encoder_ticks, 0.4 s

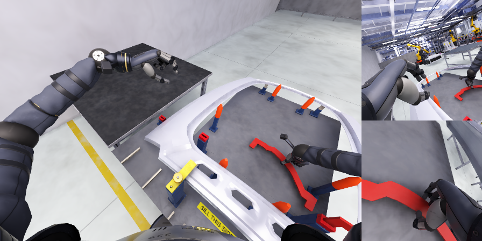R joints 60 67 -113 71 48 -40 111, 429 -604 26, -4 11 -99, 34 -93 -12, 19, tips 17 21 109, 17 66 108, 6 45 62, -10 43 56, -22 42 51. L joints 68 43 -57 93 129 -44 -34, 558 37 498, -4 -72 -70, -38 65 -65, 30, tips 15 -24 124, 24 -69 125, 6 -70 125, -10 -40 66, -21 -39 60. Torso joints 773. Base. Head 0 50. Camera 127 -1 760, 64 0 -77, 0 -100 0
2733,2812,760,2850,2594,1598,3316,19,17,21,109,17,66,108,6,45,62,-10,43,56,-22,42,51,2823,2536,1403,3106,3517,1543,1657,30,15,-24,124,24,-69,125,6,-70,125,-10,-40,66,-21,-39,60,773,0,0,2048,2049,2618

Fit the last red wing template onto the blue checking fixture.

2763,2813,779,2903,2589,1531,3320,4,19,43,98,21,46,96,6,45,62,-10,43,56,-22,42,51,2822,2537,1404,3108,3518,1543,1657,30,15,-24,124,24,-69,125,6,-69,125,-10,-40,67,-21,-39,59,773,0,0,2048,2049,2618
